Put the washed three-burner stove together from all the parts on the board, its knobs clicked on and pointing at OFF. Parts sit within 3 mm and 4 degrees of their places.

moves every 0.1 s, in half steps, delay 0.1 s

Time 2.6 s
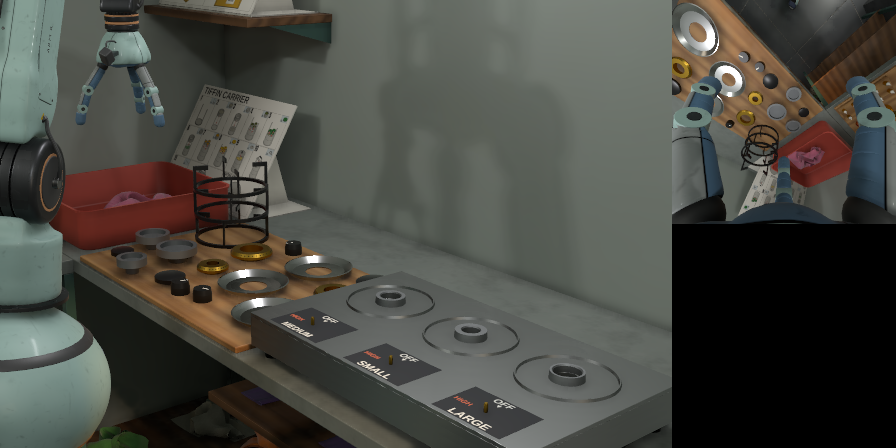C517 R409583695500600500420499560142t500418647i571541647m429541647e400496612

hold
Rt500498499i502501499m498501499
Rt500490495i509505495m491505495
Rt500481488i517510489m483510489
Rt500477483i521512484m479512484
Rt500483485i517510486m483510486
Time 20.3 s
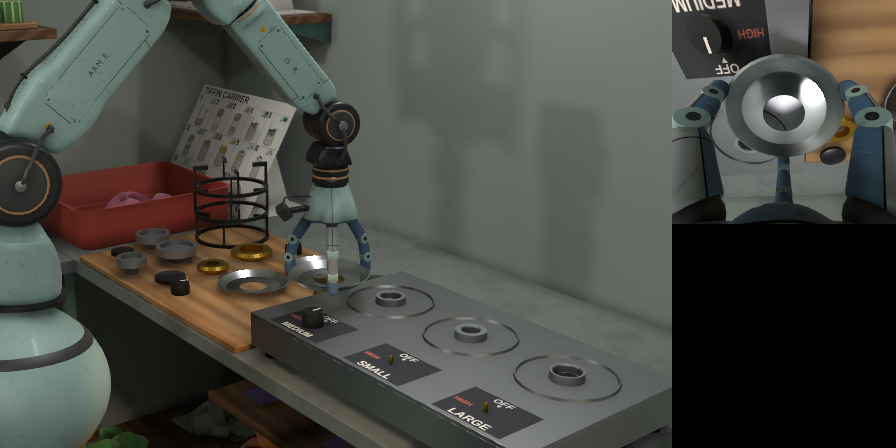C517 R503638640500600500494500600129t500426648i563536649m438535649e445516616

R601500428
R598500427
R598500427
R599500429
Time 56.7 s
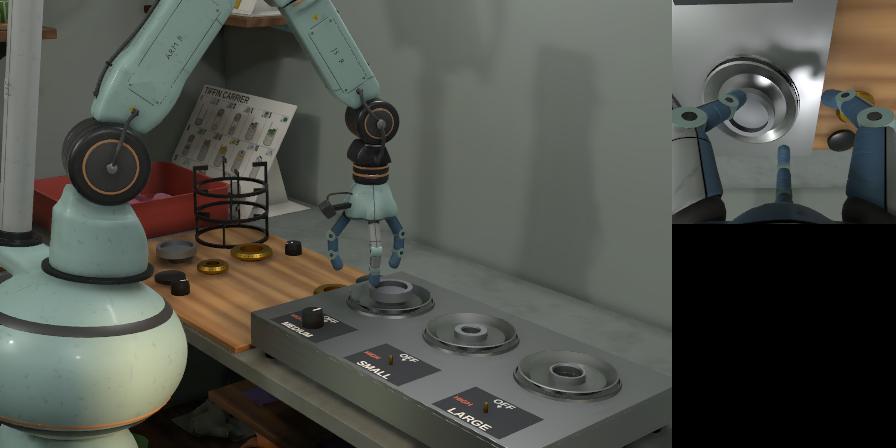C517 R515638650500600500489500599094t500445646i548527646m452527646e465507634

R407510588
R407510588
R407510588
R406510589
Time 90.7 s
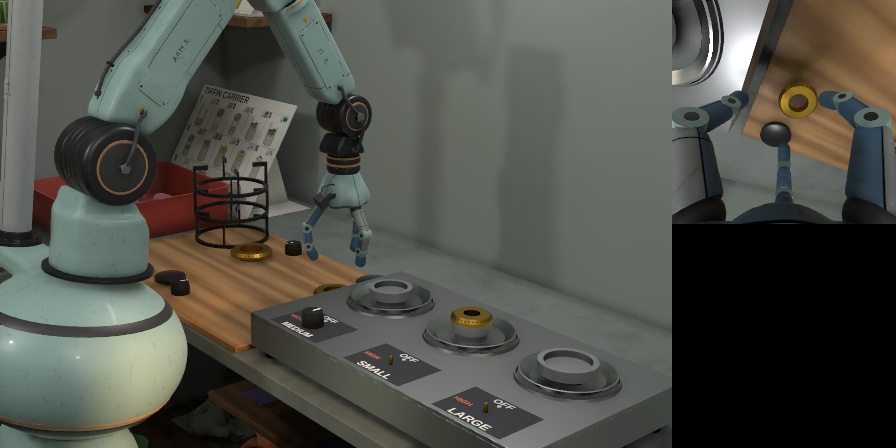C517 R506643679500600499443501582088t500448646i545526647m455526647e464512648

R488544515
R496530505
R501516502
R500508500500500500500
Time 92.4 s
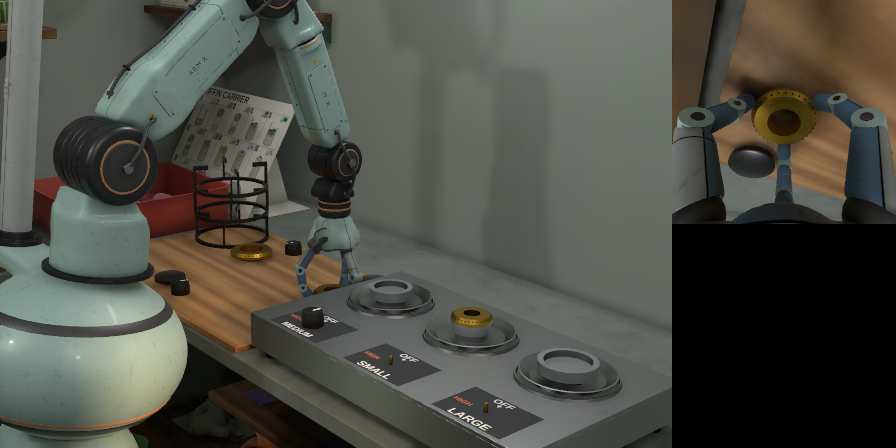C517 R503663685500600500440500580073t500456647i538522646m461523646e472524658

Rt500522494i471483490m529483490
Rt500523494i471483490m529483490
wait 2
R500496500i473483490
R500486500
R502468496
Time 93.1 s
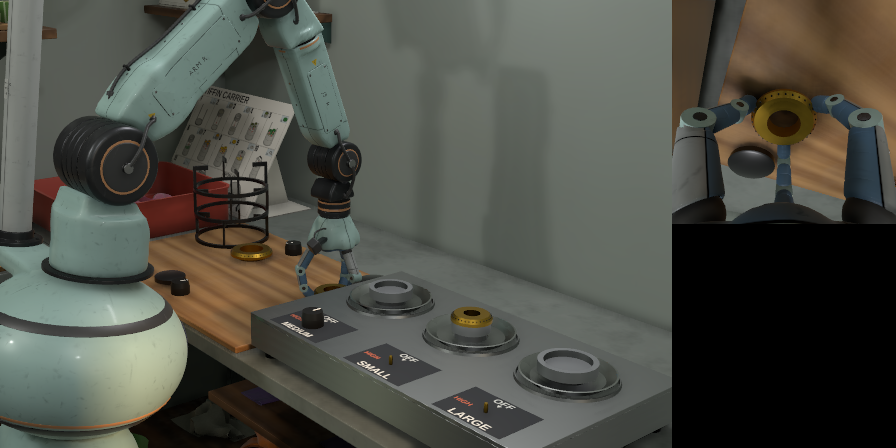C517 R503663684500600500440500580069t500458646i536521646m463521646e472524658

R504450492
R513430477
R523422458
R532426440
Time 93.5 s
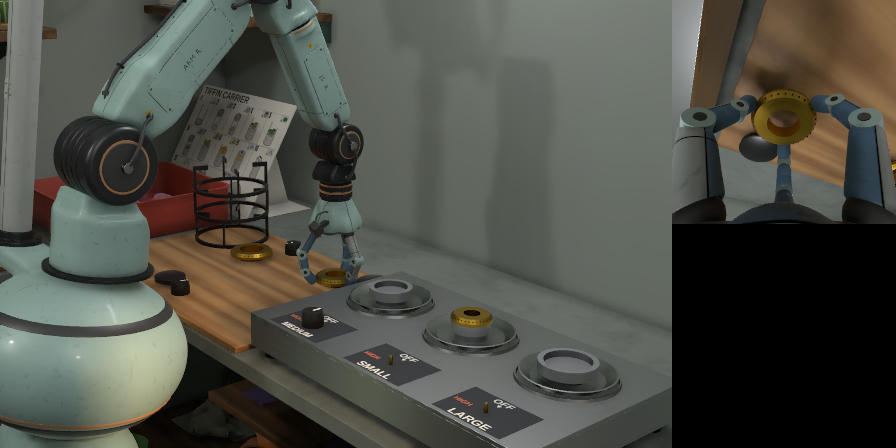C517 R504653682500600500440500580069t500458646i536521646m463521646e468517653

R539438428
R541450420
R543460414
R547466411
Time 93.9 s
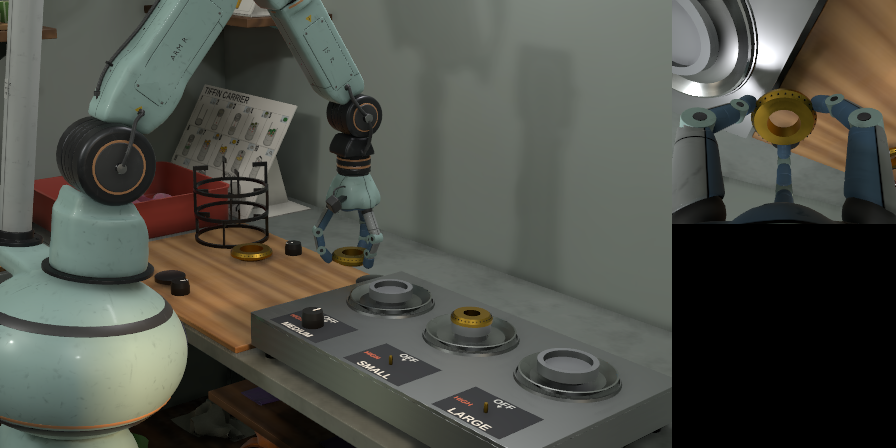C517 R512639667500600501440500580069t500458646i536521646m463521646e464509641

R549470412
R544482415
R540496423
R529514447
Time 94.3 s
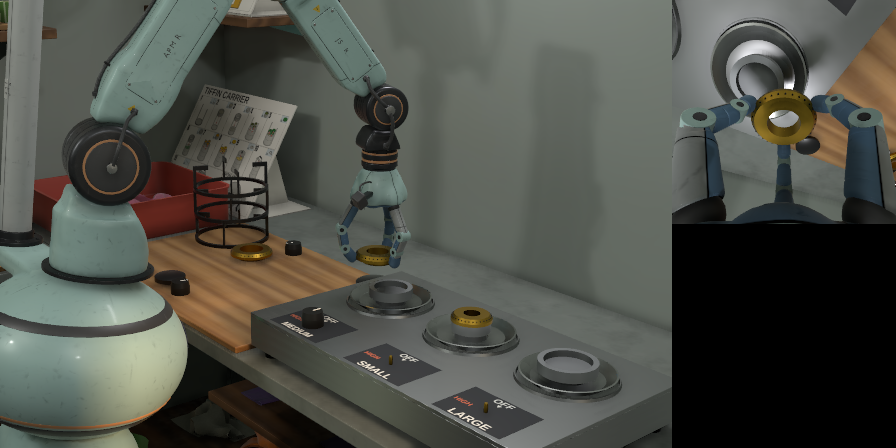C517 R522633648500600501440500580069t500458646i536521646m463521646e465507632

R514528471
R507524488
R501514497
R500506500
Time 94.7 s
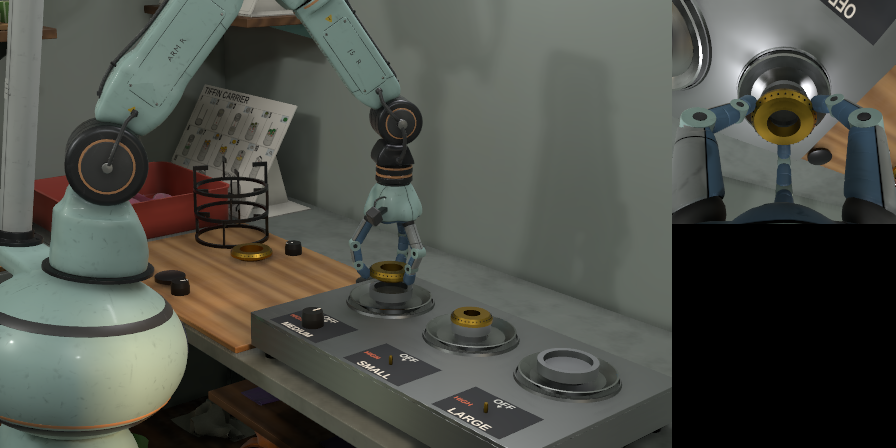C517 R526637639500600500440500580069t500458646i536521646m463521646e470509629

hold
hold
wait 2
R499504503
R499508503
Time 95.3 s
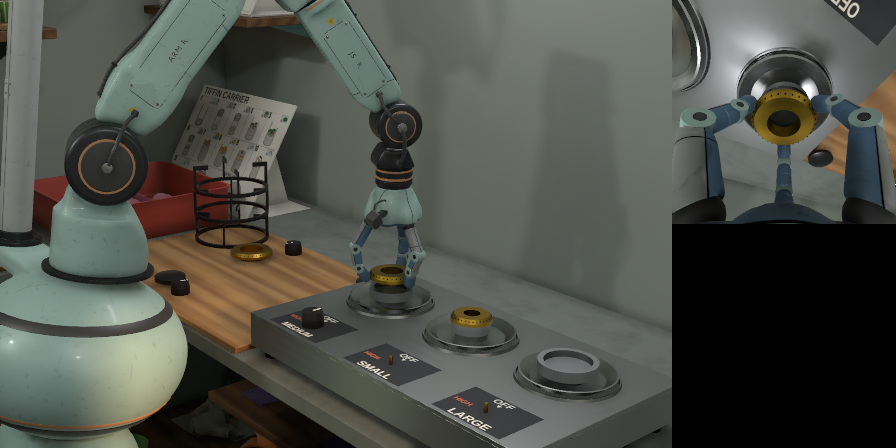C517 R526638639500600500440500580069t500458646i536521646m463521646e470510630

R498510501
R498512501
R500512500
R500512500t500517496i479487494m522487494
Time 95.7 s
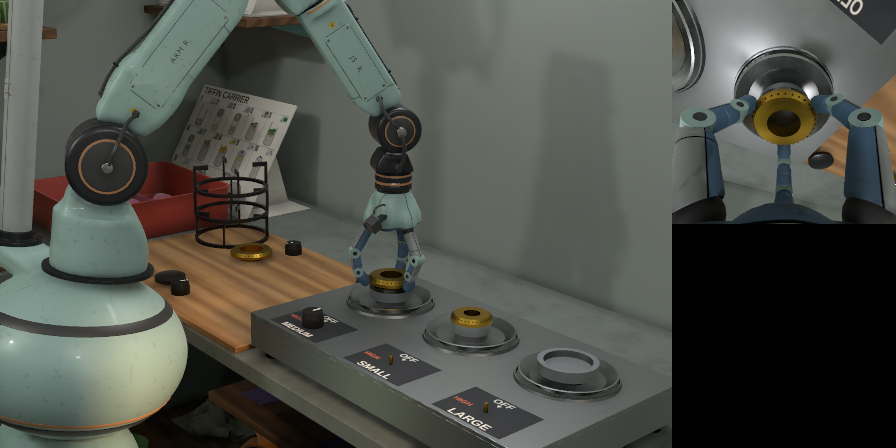C517 R526640640500600500440500580069t500458646i536521646m463521646e472511630

R500510500t500506499i493496499m508496499
R500506500t500499500i501500500m499500500
Rt500497500i502501500m497501500
Rt500495500i504502500m496502500
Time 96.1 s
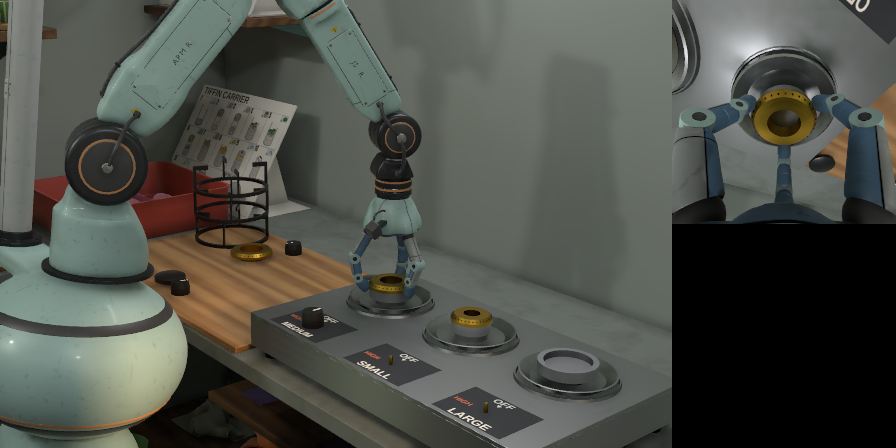C517 R526642640500600500440500580071t500456646i538522646m462522646e473512630

Rt500491500i508505500m493504500
Rt500493500i507504500
Rt500497500i504502500m497502500
R500498500
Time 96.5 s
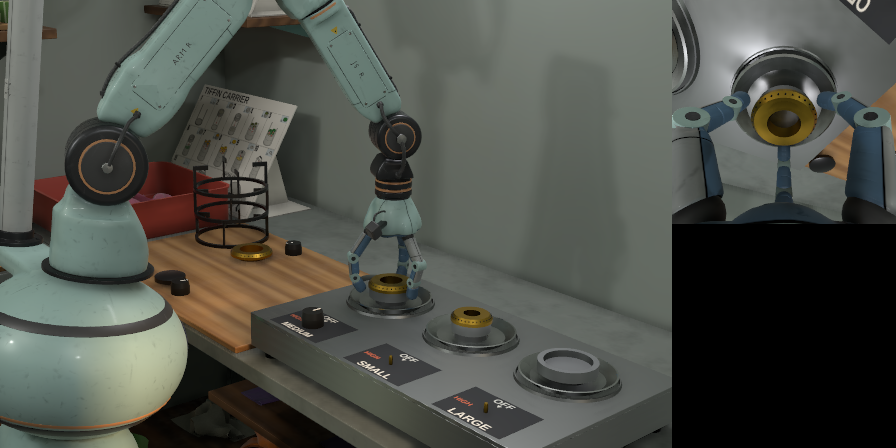C517 R526642640500600500440500580087t500448646i544525646m456525646e473512630

R500490500
R498478501
R492462513
R481454529t500494500i505503500m495503500
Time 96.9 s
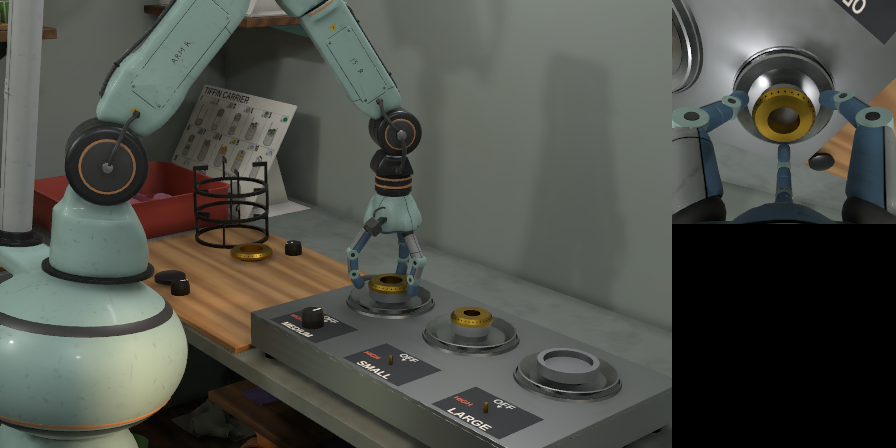C517 R526640640500600500440500580088t500448646i545526646m455526646e472511630

R466462557
R452478580
R442496596m498501500
R434508604
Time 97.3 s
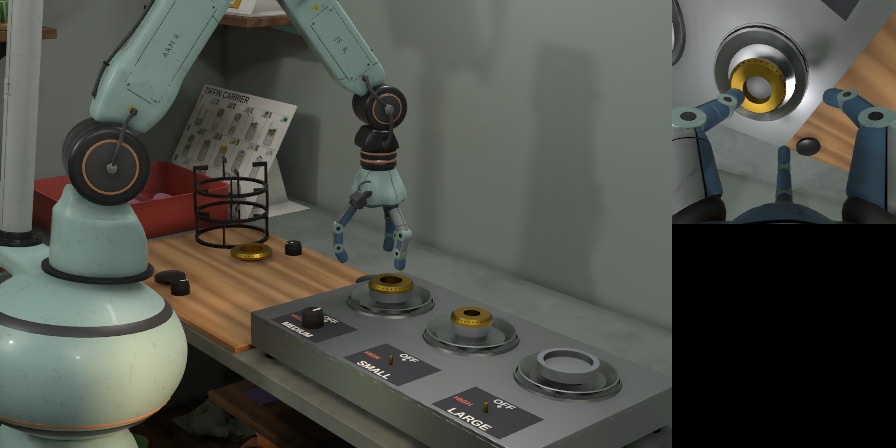C517 R519632651501600500440501580098t500443646i550528646m451528646e463506633

R434516606
R434520606
R434522606
R436520605
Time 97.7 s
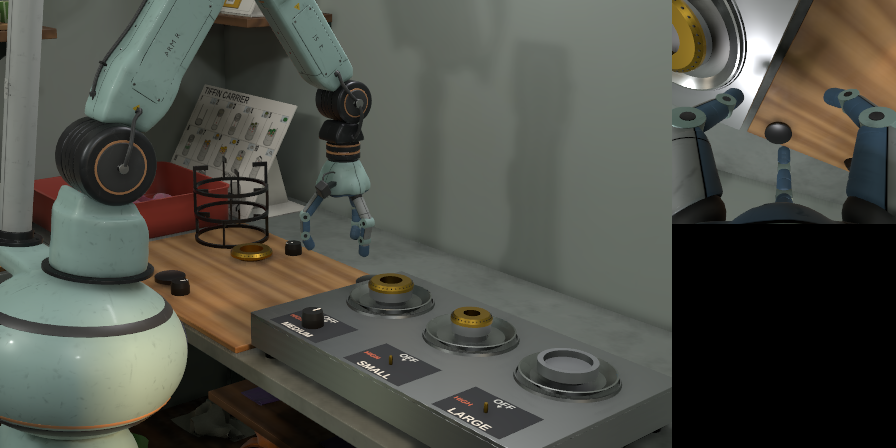C517 R505635674501600499440501580099t500442646i550528646m450529646e459506643

R434520606
R434520606
R436520605
R436522605
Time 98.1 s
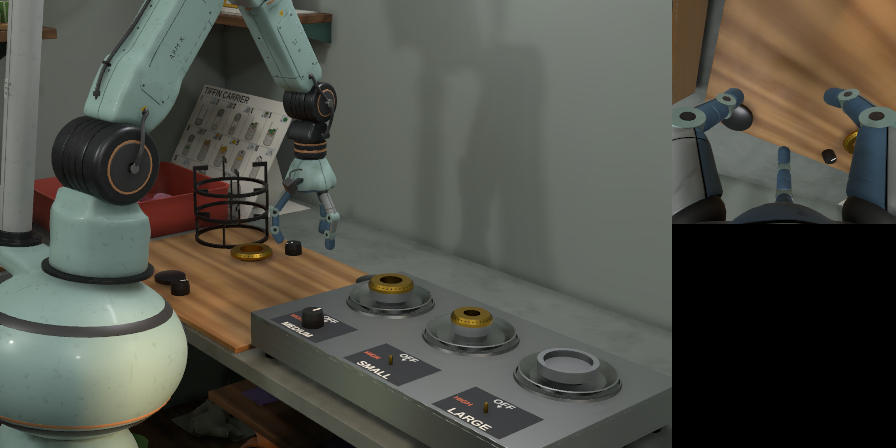C517 R490639698501600499440501580099t500442646i550528646m450529646e455510654

R435522608
R437520607
R436520605
R437520604
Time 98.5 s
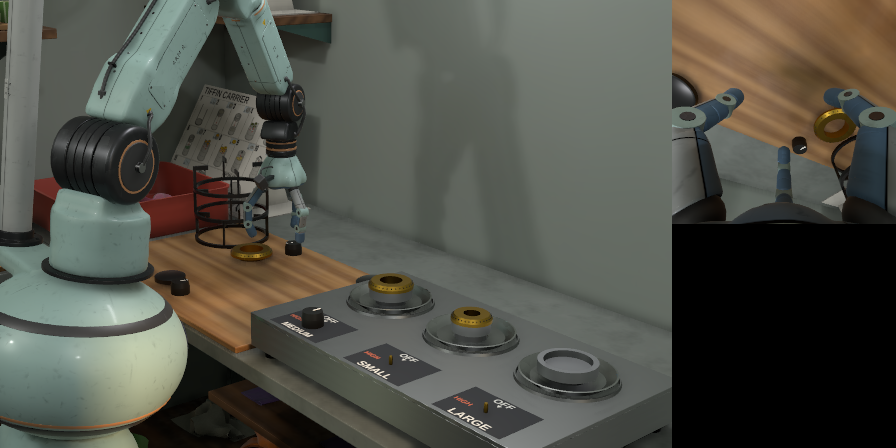C517 R476644721500600499440501580099t500442646i550528646m450529646e451518668

R442522594
R453524577
R467526555
R479528533
